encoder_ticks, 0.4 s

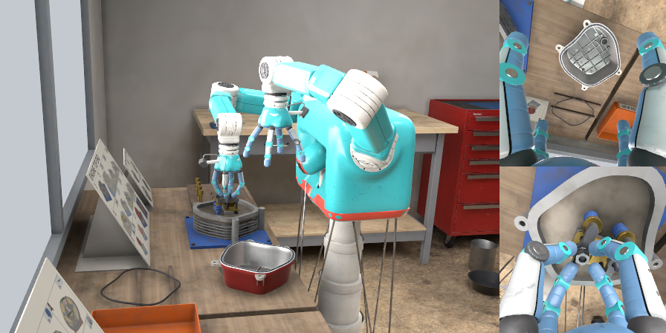R joints 96 31 -81 104 96 -81 -157, 378 -21 955, 0 1 -100, -37 -93 -1, 22, tips 0 -18 123, 18 0 123, 0 18 123, -17 0 123. L joints 115 81 -76 129 -53 93 -132, 299 240 1139, -1 1 -100, -90 43 1, 126, tips 0 73 123, 73 0 123, 0 -73 123, -73 0 123. Torso joints 430. Base. Camera 600 1528 1469, -18 -95 -26, -98 17 3
3141,2400,1127,3232,3141,1127,263,22,0,-18,123,18,0,123,0,18,123,-17,0,123,3359,2968,1179,3512,1443,3109,545,126,0,73,123,73,0,123,0,-73,123,-73,0,123,430,0,0,2048

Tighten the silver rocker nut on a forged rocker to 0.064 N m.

3141,2400,1128,3230,3142,1127,272,17,0,-14,123,14,0,123,0,15,123,-14,0,123,3359,2968,1179,3512,1443,3109,544,126,0,73,123,73,0,123,0,-73,123,-73,0,123,430,0,0,2048
